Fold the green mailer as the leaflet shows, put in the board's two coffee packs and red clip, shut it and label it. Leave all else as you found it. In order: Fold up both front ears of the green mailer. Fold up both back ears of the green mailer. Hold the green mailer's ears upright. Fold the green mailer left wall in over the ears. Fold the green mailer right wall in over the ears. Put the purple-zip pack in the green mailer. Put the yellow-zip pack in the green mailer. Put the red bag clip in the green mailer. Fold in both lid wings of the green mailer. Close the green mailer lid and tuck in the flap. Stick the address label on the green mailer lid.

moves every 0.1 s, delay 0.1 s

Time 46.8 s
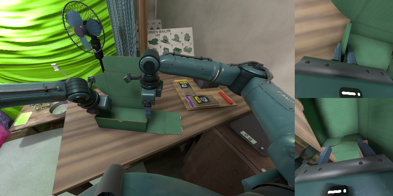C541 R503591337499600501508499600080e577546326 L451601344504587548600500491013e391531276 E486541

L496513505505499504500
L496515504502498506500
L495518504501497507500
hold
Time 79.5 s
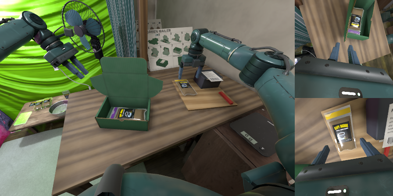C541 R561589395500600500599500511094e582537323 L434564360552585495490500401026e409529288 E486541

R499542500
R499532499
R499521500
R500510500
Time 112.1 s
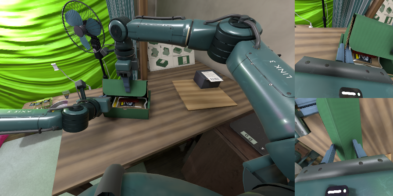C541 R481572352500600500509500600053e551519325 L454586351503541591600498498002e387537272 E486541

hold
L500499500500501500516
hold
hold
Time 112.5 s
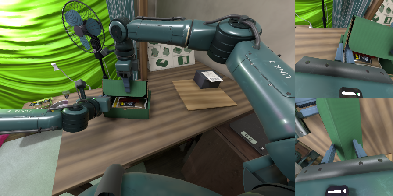C541 R481573352500600500509500600053e551519325 L454585351504540591600498497011e387537272 E486541

L500502500
L499504488
L499506468e492505490
R501507498504500499493 L491501464497502502494e485496480
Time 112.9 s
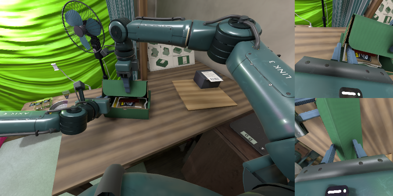C541 R481573352500600500509500600053e551519325 L454586347504541591600498497018e386537271 E486541

R501513495511500499500 L478489481493505507500e480475471
R501517492517501498500 L470481498490509511500
R501518492519501498500e504490497 L470480504489511511500
R501518493518500498500e500491497 L473484505488513509500
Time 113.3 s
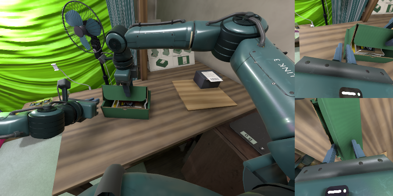C541 R481577350502598518509481598048e553518325 L445581340507551586599508487012e379530260 E486541

R501517494517500499500e497492497 L480489506488515506500
R501515495515500499500 L486494508489516503500e499481485
R501513496513500499500 L489497509490516502500e499492492
R501512496510500499504 L491499509490516501500e499498497
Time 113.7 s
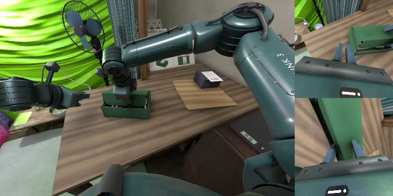C541 R481583347504591542508458590048e552514323 L437577342520564574593511465012e377518250 E486541

R501510496507500499500 L493500509490516500500e500505503
R500508496500501500513 L494500509489517500500e500510507
R500507492490501501500 L494501508489517500500e501512511
R500506490483500502516 L496500505492514499500e502510511
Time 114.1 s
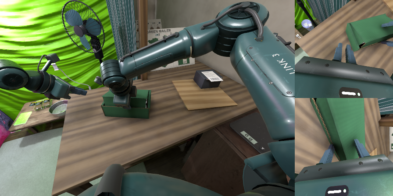C541 R481586345505588547509453588066e549513323 L433576346536574557582504443012e377519250 E486541

R499507488480500502500 L499501502496508499500
R499508489480500502513
R499508489479500502500
R500506493481500502503
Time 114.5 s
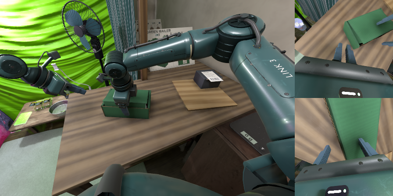C541 R480589340502598522509478597088e552518325 L433576347542577549576500435012e377522253 E486541

R500506495483500502500
R500506497487500501500
R500505498
R500504499
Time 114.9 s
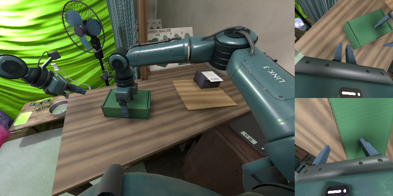C541 R480591339500600501509499600090e554524326 L433576347542577549576500435012e377522253 E486541

hold
hold
R509483503499500500504
R521466509500499500500e520483496
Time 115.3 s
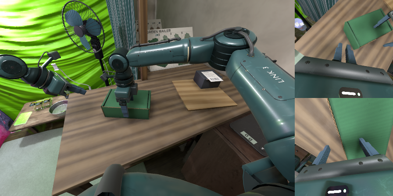C541 R481590339501600501509499600090e554525326 L433576347542577549576500435012e377522253 E486541

R537467517502498501500e535483494
R549483523504497500500e545492493
R556492526504497500500e547499492
R556493527504497500500e547500489
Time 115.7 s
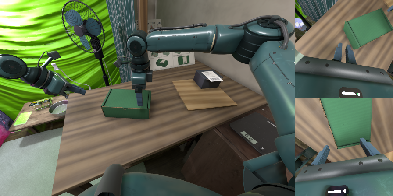C541 R497579347500600505506495600094e567519324 L433576347542577549576500435012e377522253 E486541

R556494526504497500500e543501487
R556494526505497499500
R555494526505497499500
R555494527505497499500
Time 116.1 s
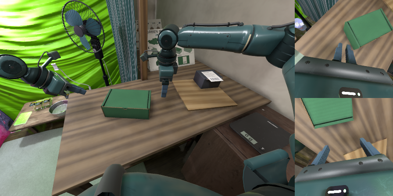C541 R521577358500599512502488599094e587520319 L433576347542577549576500435012e377522253 E486541

R555494527505497500500
R556495527505497500500e530505481
R556497526504497500500e526505482
R556498527505497500500e523507483
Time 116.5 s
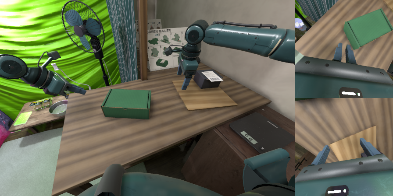C541 R545574370499598519497481598094e601523311 L433576347542577549576500435012e377522253 E486541

R555499526505497500500e520509485
R556499526505497500500e517508486
R556498527505497500500e513507489
R555498527505497500500e509506492
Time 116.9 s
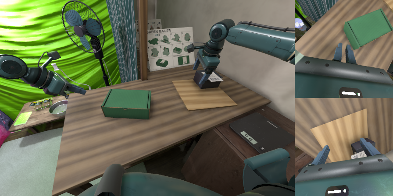C541 R569574381498597525493474596094e610526305 L433576347542577549576500435012e377522253 E486541

R555499527505497500500e506503494
R554501526505497500500e503505498
R546512522504497500500e501507500
R535524517503498500500 L500500500
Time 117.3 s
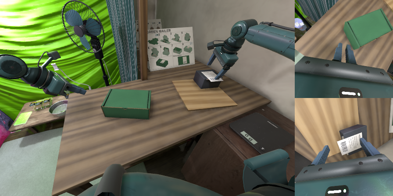C541 R592574392496595532489468594094e613528302 L433576347542577549576500435012e377522253 E486541

R519520510
hold
R499500500501500500500
hold
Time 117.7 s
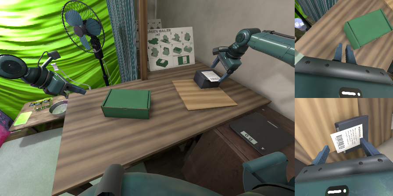C541 R599580396495594533487466593094e612531303 L433576347542577549576500435012e377522253 E486541

hold
R502508504500499500500
R504516508
R503523508500499500500
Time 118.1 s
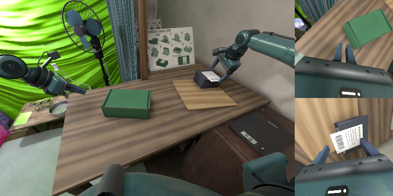C541 R600582397495594534487466593094e612532303 L433576347542577549576500435012e377522253 E486541

R501523507
R499515508
R498504510
R498492508
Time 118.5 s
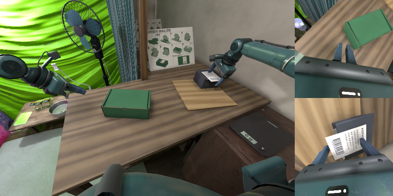C541 R600590400495594534486466593094e610535306 L433576347542577549576500435012e377522253 E486541

R499485505
R500481503
R500482503500500500486
R500487501
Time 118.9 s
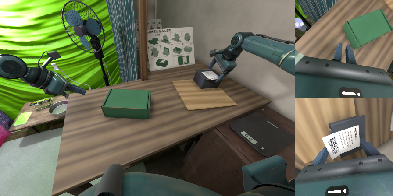C541 R599584402495594534486466593094e607533308 L433576347542577549576500435012e377522253 E486541

R500491500500500500476
R501494500
R500495500500500500481
R500497501
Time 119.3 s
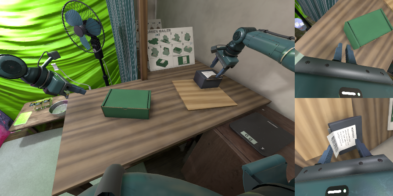C541 R600580402495594534486466593064e606532309 L433576347542577549576500435012e377522253 E486541

R499499501500500500482
R500501498
R500502494500500500481
R502503492
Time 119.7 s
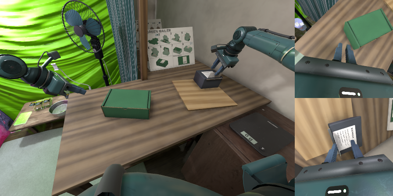C541 R599580402495594534486466593037e606532309 L433576347542577549576500435012e377522253 E486541

R501503493500500500481
R501503493
R501503493500500500482
R501503492
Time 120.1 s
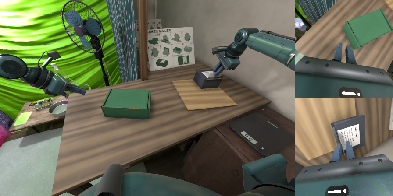C541 R600581399495594534486466593009e610532306 L433576347542577549576500435012e377522253 E486541

R501502493
R500501497e504497495
hold
R500500499
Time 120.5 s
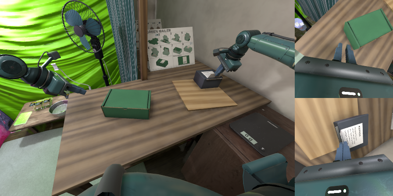C542 R600582397495594534486465593000e612533303 L433576347542577549576500435012e377522253 E486541

hold
hold
hold
R500492501
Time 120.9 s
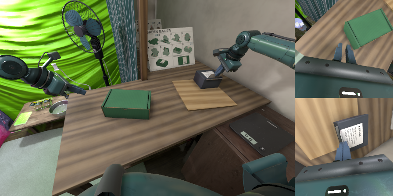C541 R600582397495594534486465593000e612532303 L433577347542577549576500435012e377522253 E486541

R500483504
R499474508
R498468510
R492460511501500500500
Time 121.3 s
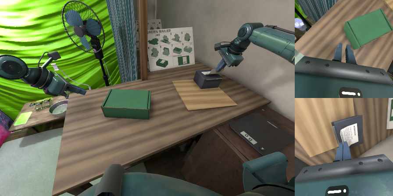C541 R600574399495594534486466593000e610530305 L433577347542577549576500435012e377522253 E486541

R484458509503500500500
R469471498505502500500e501487496
R456487486508503500500e515494485
R451497478509502500500e519500482
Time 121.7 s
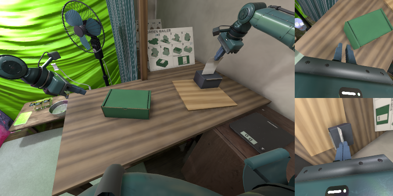C541 R590560400495592539488461591000e606524307 L433576347542577549576500435012e377522253 E486541

R450500477509502501500e515502485 L501499501
R450502477509502501500 L508500504500504501500
R450502476509502501500 L516500507499508502500
R451501476508503502500 L520500509498510503500
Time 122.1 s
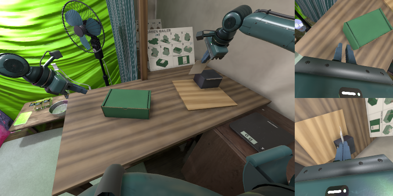C541 R569560390496586551491449585000e613525301 L435576348543577547573501432012e378522254 E486541

R451501477508503502500 L520499510498510503500
R449502477509502501500e492494507 L520500510499510502500
R450503477509502501500e487491511 L519500509499510502500
R451504477508502501500 L519499509499510502500
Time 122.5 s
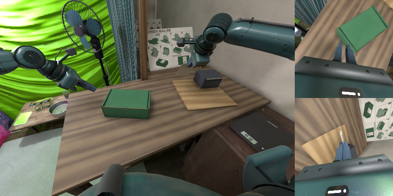C541 R548560380497578562495438578000e612524302 L443576352547580538562501422012e383523263 E486541

R452506477508503501500 L519499509499509502500
R452507477508503500500 L519500510499509503500
R451508477509502500500e465491524 L519500510498510503500e520499520
R451509478509502500500e459491524 L519499510498510502500e520499520
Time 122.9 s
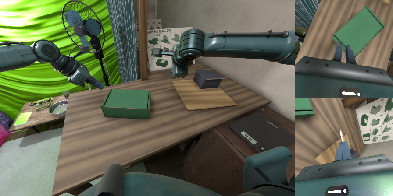C541 R528563370499570571498429570000e603521309 L451576356548582530550502414012e389524272 E486541

R452509478509502500500e452494525 L519499509499510502500
R452509477508503500500e447496524 L519500509499510502500
R452509477508503500500e442497521 L519500509499510503500
R452509478509502500500e439501517 L519500510499509503500
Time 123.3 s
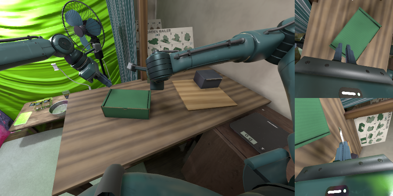C541 R507567360502560580500420560000e583518320 L459576360550584521537501407012e398524280 E486541

R451509478509502500500e435503512 L519499510499509502500
R451509477509502500500e433506507 L518500510499510502500
R455508479508502500500e439508502 L517499509499509502500
R471505486505501500500 L511499505499506502500
